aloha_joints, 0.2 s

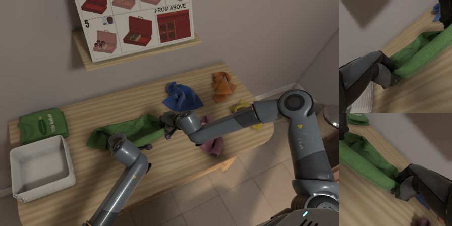R joints 99 52 -119 107 48 -41 97, 621 -80 871, -2 0 -100, 99 10 -2, 1, tips 17 42 121, 24 58 124, 6 60 124, -13 54 121. L joints 35 44 -45 111 25 -79 58, 605 135 876, 0 0 -100, -100 -1 0, 1, tips 18 -42 121, 25 -59 124, 6 -58 123, -13 -55 121. Torso joints 617. Base. Camera 175 228 1757, 48 -33 -81, -45 -89 10
[0.618, 0.766, -0.781, 1.929, 0.442, -1.382, 1.013, 0.01, 0.018, -0.042, 0.121, 0.025, -0.059, 0.124, 0.006, -0.058, 0.123, -0.013, -0.055, 0.121, 1.733, 0.910, -2.078, 1.873, 0.829, -0.723, 1.695, 0.01, 0.017, 0.042, 0.121, 0.024, 0.058, 0.124, 0.006, 0.060, 0.124, -0.013, 0.054, 0.121, 0.617, 0.000, 0.000, 0.000]

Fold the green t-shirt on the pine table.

[0.665, 0.789, -0.764, 1.938, 0.497, -1.409, 1.006, 0.00, 0.022, -0.069, 0.107, 0.023, -0.040, 0.116, 0.006, -0.049, 0.119, -0.013, -0.054, 0.121, 1.788, 0.919, -2.079, 1.889, 0.882, -0.738, 1.676, 0.00, 0.022, 0.071, 0.105, 0.023, 0.039, 0.116, 0.006, 0.050, 0.119, -0.013, 0.054, 0.121, 0.618, 0.000, 0.000, 0.000]
